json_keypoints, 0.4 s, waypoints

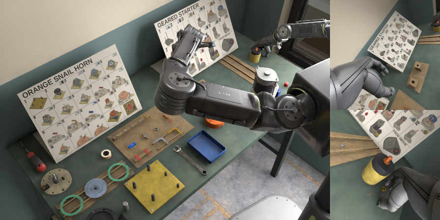R 653 -279 -2, 0 0 -100, 89 46 0, 10, tips 15 23 91, 14 56 92, 5 36 62, -8 33 55, -18 33 50. L 532 238 272, 0 0 -100, -97 26 0, 37, tips 13 -14 105, 20 -64 105, 6 -64 106, -8 -34 55, -18 -32 50. Base. Camera -352 811 1164, 59 -32 -74, -49 -87 -1
{"right": {"points": [653.7, -279.5, 117.9, 640.1, -286.2, -2.1, 666.8, -272.3, -2.1], "thumb": [14.7, 23.3, 90.8], "index": [14.5, 55.9, 91.5], "middle": [5.5, 36.2, 61.8], "ring": [-7.8, 33.3, 54.9], "little": [-18.1, 32.6, 50.0]}, "left": {"points": [532.5, 237.7, 391.9, 505.0, 245.0, 271.9, 559.7, 230.3, 271.9], "thumb": [12.9, -14.4, 104.6], "index": [19.6, -63.7, 105.4], "middle": [5.6, -63.6, 105.6], "ring": [-8.2, -33.8, 55.4], "little": [-18.2, -32.4, 50.0]}, "base": [0.0, 0.0, 0.000]}

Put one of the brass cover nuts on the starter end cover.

{"right": {"points": [653.0, -279.4, 113.6, 639.4, -286.0, -6.4, 666.0, -272.2, -6.4], "thumb": [14.8, 23.4, 90.8], "index": [14.5, 56.0, 91.5], "middle": [5.5, 36.2, 61.9], "ring": [-7.8, 33.3, 55.1], "little": [-18.0, 32.6, 50.2]}, "left": {"points": [532.5, 237.7, 391.8, 505.1, 245.0, 271.9, 559.7, 230.3, 271.8], "thumb": [13.6, -14.5, 104.6], "index": [19.5, -63.6, 105.4], "middle": [5.6, -63.7, 105.5], "ring": [-8.2, -33.9, 54.9], "little": [-17.8, -32.4, 49.4]}, "base": [-0.1, 0.0, 0.000]}
